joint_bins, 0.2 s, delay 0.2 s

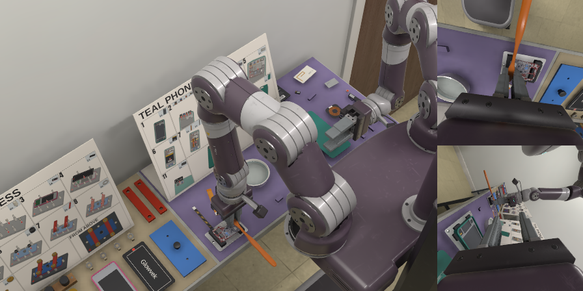R joints 31 56 52 85 -120 -83 79, 272 -93 134, 0 100 -1, 1 1 100, 40. L joints 6 38 36 117 0 -13 -6, 304 214 39, 2 0 -100, 0 100 0, 12. Torso joints 801. Base. Camera -296 679 1401, 48 -35 -81, -63 -77 -4

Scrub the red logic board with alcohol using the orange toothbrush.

128 128 128 128 128 128 128 108 129 127 130 130 128 125 127 0 128 128 128 128
